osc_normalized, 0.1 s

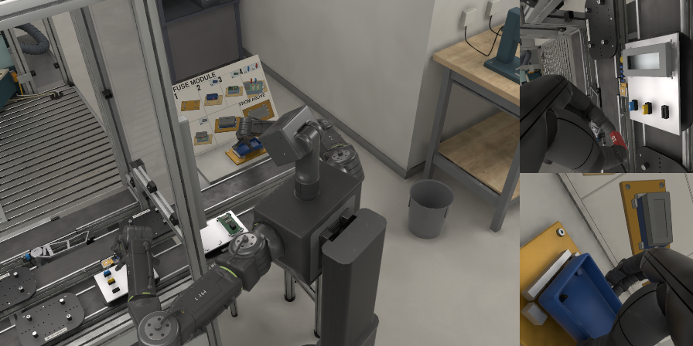R 661 -382 34, -9 -32 -94, 96 -27 0, 50, tips 13 7 104, 19 70 106, 5 70 106, -8 35 47, -18 35 43. L 426 400 209, 29 56 -78, -67 70 25, 6, tips 13 -26 105, 13 -53 105, 5 -38 52, -9 -36 47, -18 -35 43. Base. Camera -582 813 1420, 52 -53 -67, -74 -67 -6

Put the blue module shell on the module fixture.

[0.000, 0.004, -0.013, 0.000, 0.000, 0.000, 0.11, 0.000, 0.000, 0.000, 0.000, 0.000, 0.000, 0.000, 0.000, 0.000, 0.000, 0.000, 0.000, 0.000, 0.000, 0.000, 0.000, 0.000, 0.000, 0.000, 0.000, 0.000, 1.00, 0.000, 0.000, 0.000, 0.000, 0.000, 0.000, 0.000, 0.000, 0.000, 0.000, 0.000, 0.000, 0.000, 0.000, 0.000, 0.000, 0.000, 0.000]
